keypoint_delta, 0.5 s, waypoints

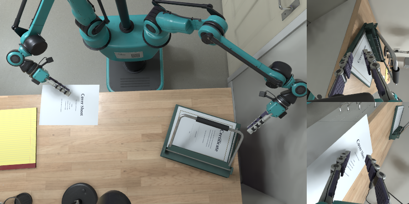R -439 1114 252, 65 62 -44, 43 -78 -45, 44. L 449 1074 66, -58 54 -62, -36 -84 -40, 30. Camera 2076, -1 98 17, 100 1 0

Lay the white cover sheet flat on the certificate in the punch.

R475551595536440451488423456 L500500500500500500500500500
